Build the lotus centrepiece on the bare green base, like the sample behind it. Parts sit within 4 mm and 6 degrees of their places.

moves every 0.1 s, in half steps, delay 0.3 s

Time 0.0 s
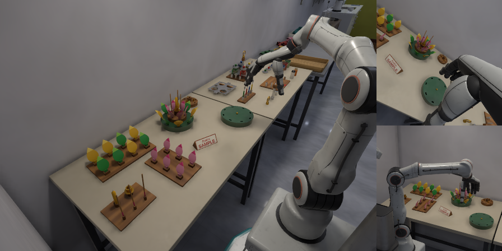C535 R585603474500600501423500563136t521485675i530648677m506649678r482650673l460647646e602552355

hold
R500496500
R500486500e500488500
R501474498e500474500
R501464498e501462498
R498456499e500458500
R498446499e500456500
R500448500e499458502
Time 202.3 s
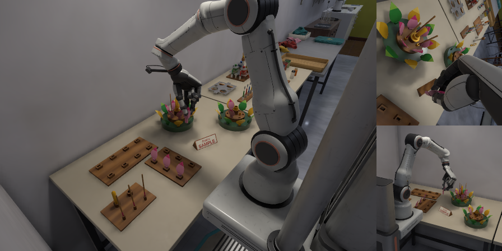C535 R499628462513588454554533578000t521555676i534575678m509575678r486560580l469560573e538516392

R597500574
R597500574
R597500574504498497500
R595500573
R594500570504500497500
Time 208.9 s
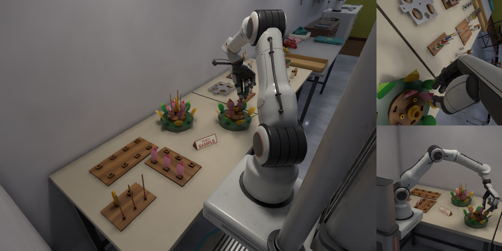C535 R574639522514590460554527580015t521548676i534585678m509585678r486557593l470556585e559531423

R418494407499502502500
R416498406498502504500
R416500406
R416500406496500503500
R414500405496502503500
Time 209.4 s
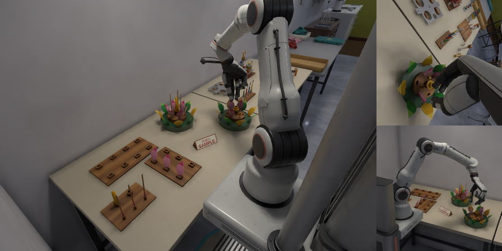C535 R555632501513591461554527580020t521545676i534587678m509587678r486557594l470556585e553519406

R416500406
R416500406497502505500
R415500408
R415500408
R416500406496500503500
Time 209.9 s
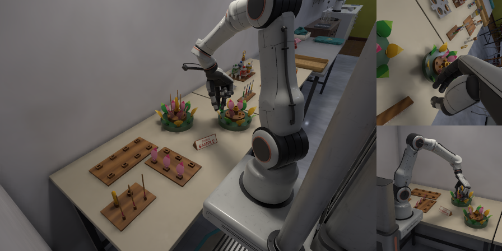C535 R533632476511591461554528579020t521545676i534587678m509587678r486557594l470556585e550513391

R417500409495500504500
R417500409495502504500
R416500406497502505500
R418502407
R421506411
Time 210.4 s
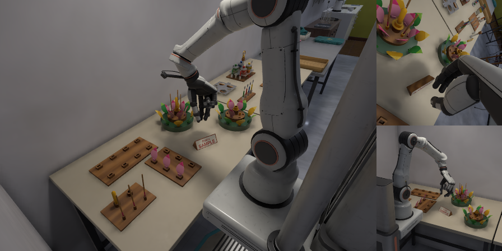C535 R510632451509591460554529579020t521545676i534587678m509587678r486557594l470556585e548510380

R423516419495502504500
R429526424
R442542438
R457554453
R476554472
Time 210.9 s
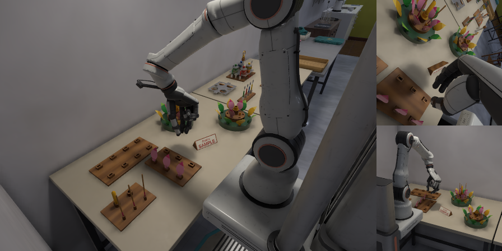C535 R488634427507591460554530579020t521545676i534587678m509587678r486557594l470556585e544510375

R492544489498500504500
R501524498
R502508501
hold
hold
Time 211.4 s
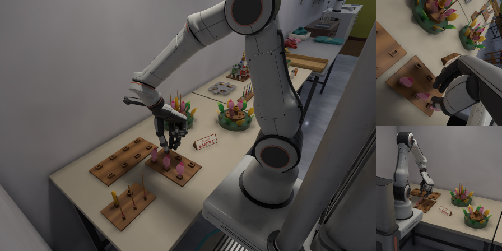C535 R478646416506591459554532578020t521545676i534587678m509587678r486557594l470556585e534513377

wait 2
R504498502
hold
R504500502
R502500501
hold
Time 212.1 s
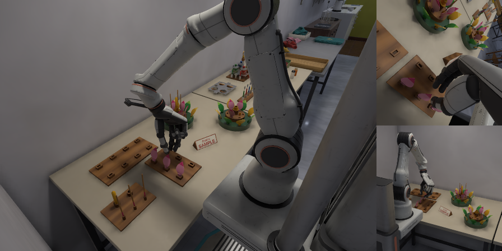C535 R479647417505591458554532578020t521545676i534587678m509587678r486557594l470556585e534513377

hold
R498512495
R494526490
R490538485
R489540483t501503500i500497500m500496500
R492534485t501505500i500494500m500494500
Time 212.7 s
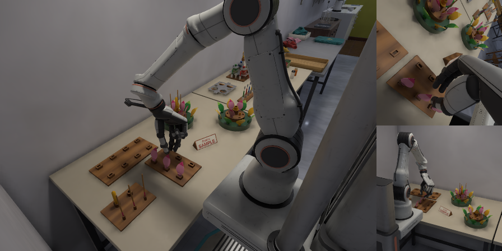C535 R478648417505591459554532578020t521545676i534587678m509587678r486557594l470556585e533514378

R494526490
R496512495t500504500i500494499m500494499
R501502498t500504500i500494499m500494499
R503498499t500504500i500495500m500494500
Rt500504500i500496500m500495500
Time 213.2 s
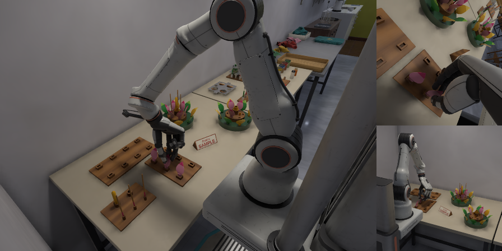C535 R475658413506591458554532578011t522549676i534582678m509582678r486557594l470556585e527517379

Rt500504500i500496500
Rt500501500i500499500m500499500
Rt500506498i499498499m500498498r500500498l500500498
Rt501511496i498496498m500495497r500500496l500500496
Rt501512496r500500496l501500496
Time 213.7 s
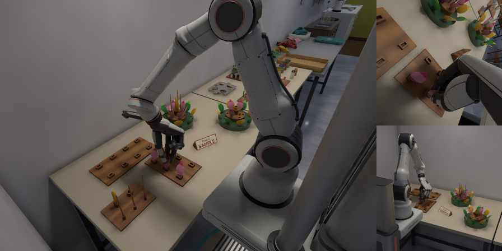C535 R475658413505591459554532578000t522554677i534576678m509575678r486557594l470556585e526517379

Rt501512496i499494498m499494497r500500496l501501496
R503496499r500500496l501501496
R503484499r500500496
R502468501r500501496l500501497
R502450501r500501496l500501497
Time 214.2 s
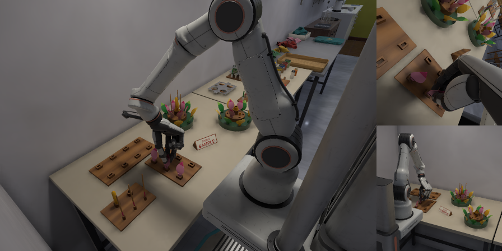C535 R475658413505591458554532578000t522555676i533575678m509574677r486557589l470556581e526517379

R505438503500502500500
R522426509500506500500m500494498r499501496l500501497
R543420518500510500500
R570432530500516500500
R592452540499522497500r500502499l500501498
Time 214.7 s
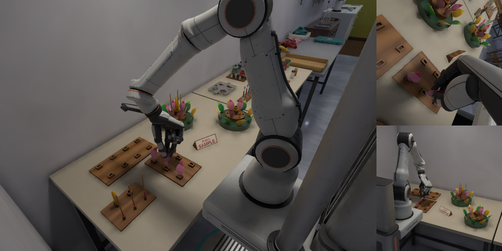C535 R475649413505591459554532578000t522555676i534575678m508574677r486558583l470558576e532514377

R608472548499526497500
R613486551499526497500
R614496554502526496500r499502499
R613500555502528496500
R612500562500528496500
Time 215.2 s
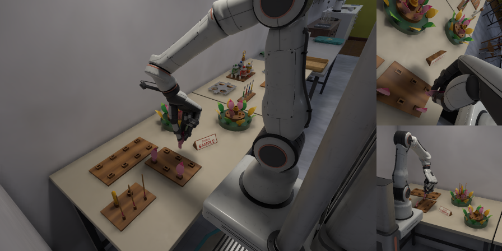C535 R494633422497591459566533568000t522555676i534575678m509574678r486560580l469559572e550509372

R609502567501528494500
R604502573503526495500
R602502576503526495500
R598502581503526495500
R591500584503526495500
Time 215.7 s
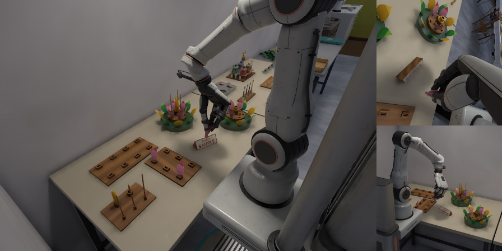C535 R523633438487591460581532548000t522555676i534575678m509574678r485561579l469560572e557508371

R588500590503526495500
R586502595502526496500
R579502598502524496500
R578502600502524496500
R575502598502524496500
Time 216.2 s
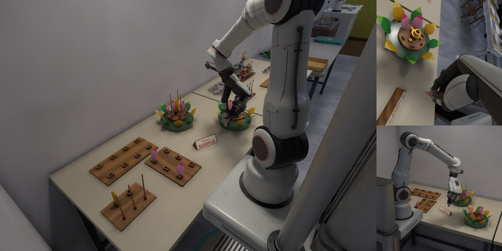C535 R548632460480591465591531527000t522555676i534575678m509574678r485561579l469560572e557510384

R573504597502522496500
R568508595502522496500
R564514588502522496500
R556526577502518496500
R546538563503514499500
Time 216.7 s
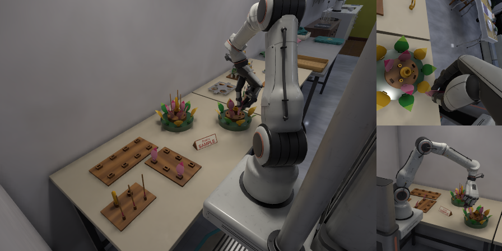C535 R568633487474592470595529506000t522555676i534575678m509574678r485561579l469560572e560519407

R528542537503510499500
R511538513
R500522500
hold
R501498498
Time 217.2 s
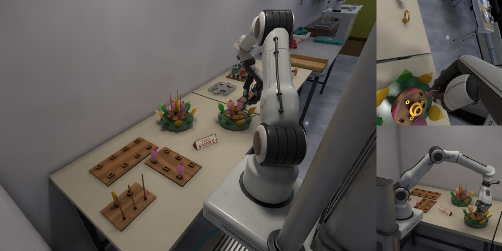C535 R581640506470592473595528491000t522555676i534575678m509574678r485561579l469560572e565533425

hold
hold
hold
R497498496
R496498495
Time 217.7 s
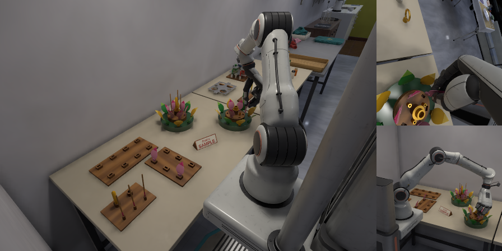C535 R581643507471592475596528491000t522555676i534575678m509574678r485561579l469560572e565534426

hold
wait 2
R499498497500498500500
R496498500
R492498503500496500500
R490500502
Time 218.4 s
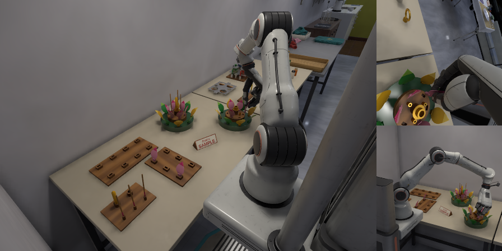C535 R581643507471592475596528491000t522555676i534575678m509574678r485561579l469560572e565534425

R490500502503496499500
R492500503503496499500
R494500499500496500500
R497504496
R500504496
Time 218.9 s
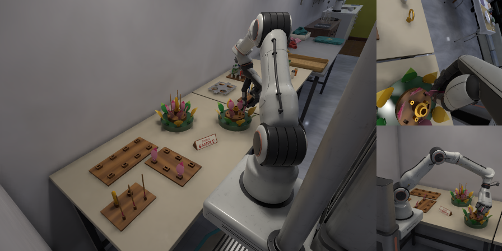C535 R579644507472592474596528494000t522555676i534575678m509574678r485561579l469560572e564534426

R501506494
R501506494
R501506494
R501506494
R501506494
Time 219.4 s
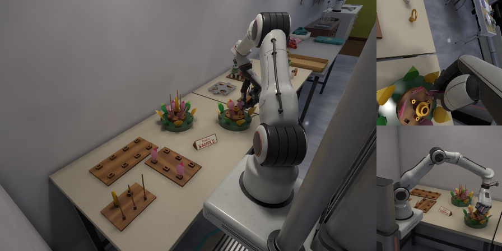C535 R579645507472592473596528496000t522555676i534575678m509574678r485561579l469560572e564534426

R500506496
R498506499
R498508499
R498510499
R501508498
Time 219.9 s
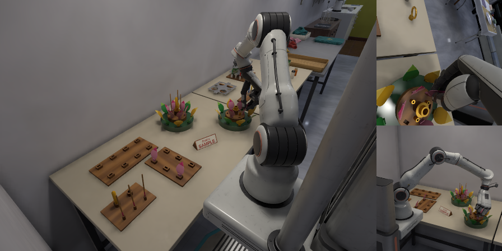C535 R579647507472592473596528496000t522555676i534575678m509574678r485561579l469560572e564534426

hold
hold
R499498497
hold
Rt501506498i499497499m500496498
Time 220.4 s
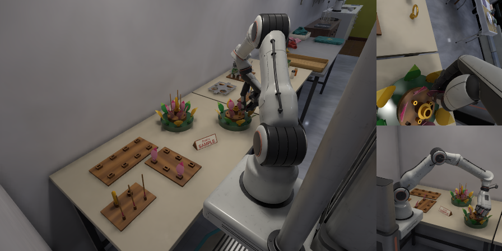C535 R579650507472592473596528496000t522555676i534575678m509574678r485561579l469560572e564535427

Rt500501500i500499500m500499500
R502498496t500499500i500501500m500501500
R504498497t500499500i500502500m500502500
R504498497t500498500i500503500m500503500
Rt500498500i500503500m500503500
Rt500494500i500507500m500509500r500499502l500499502
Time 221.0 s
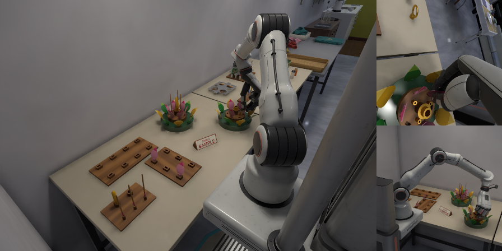C535 R579650507472592473596528496001t522553677i534576678m509575678r485561579l469560572e564535427

Rt500496500r500497509l501497508
Ri500505500r500498506l501498505
Rr501496506l502496505
R502492496r501497505l501499506
R509480496
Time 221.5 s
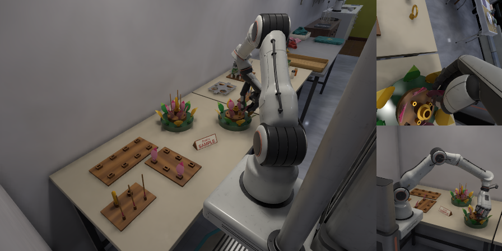C535 R579650507472592473596528496014t521548677i534583678m509584678r485559585l469557577e564535427

R516468495r500500503
R523458494r500501502l500500502
R514448487500498500500
R493440471500492500500r499501502
R466444453500488500500t500498500i500503500m500502500
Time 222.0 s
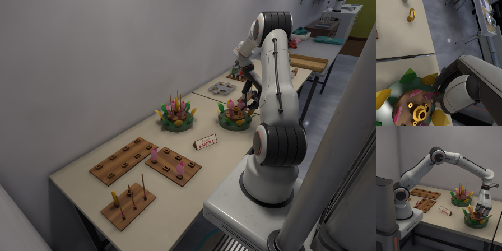C535 R582645506472592474596528496015t522548677i534584678m509585678r486556591l470556584e565534426

R444462434498484499500
R430480422497480501500t500498500
R423492419496478503500
R420496417495478502500
R416498415496478500500
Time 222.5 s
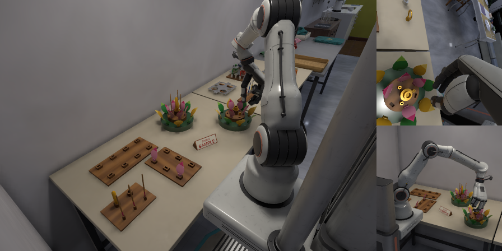C535 R575633495475592471596528505019t521547677i534587678m509587678r486557593l469555585e563524414

R415498417497476501500
R412498418496476503500
R410498423495476502500
R408498426495476502500
R404500429495476502500
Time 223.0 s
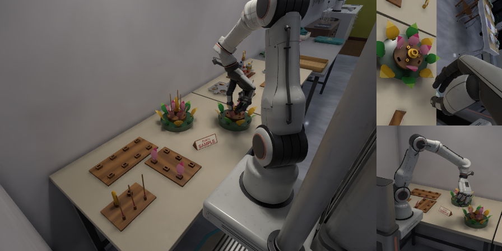C535 R553632472482592464592528526020t521546677i534587678m509587678r486557593l469555585e556514395

R400500432496476503500
R399500438496478503500
R397498443495478502500
R390500447494476503500
R389500453494476503500
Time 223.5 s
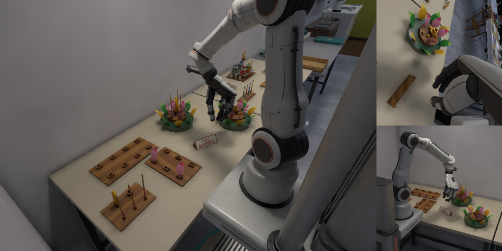C535 R528632453491591459584529545020t521546677i534587678m509587678r486557593l469555585e552510383

R387500456496476503500
R384498463496476503500
R386500467495476502500
R389504471495476502500
R393512471496478503500
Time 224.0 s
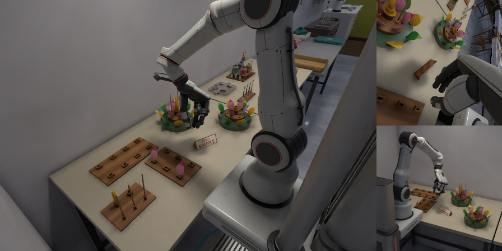C535 R499632439501590455572530562020t521546677i534587678m509587678r486557593l469555585e544511381

R400522472496480503500
R411534476496482503500
R431548481498486504500
R455554490498492504500
R480548496
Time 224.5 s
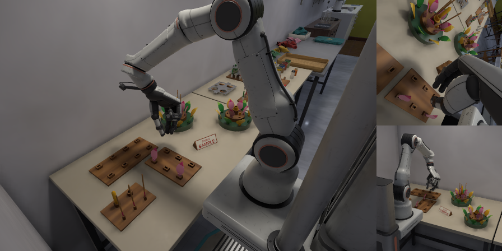C535 R471636430513588454558531575020t521546677i534587678m509587678r486557593l469555585e528517384

R495532502500500504500
R502514501
hold
hold
hold
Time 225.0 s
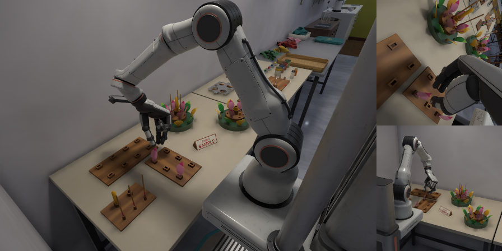C535 R463647428515588454553532578020t521546677i534587678m509587678r486557593l469555585e518524387

hold
R504498502
hold
R504498502
hold
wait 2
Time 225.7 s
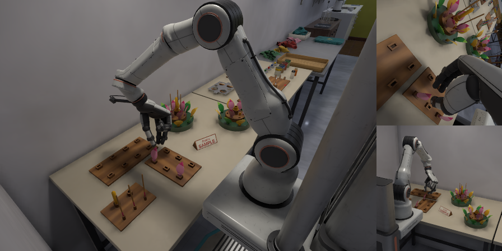C535 R463647428514588454553533578020t521546677i534587678m509587678r486557593l469555585e518524387

R498514495
R493528487
R491538484
R491538484t500503500i500498500m500496500
R492534485t500505500i500496500m500494500
R495526488t500505500i500496500
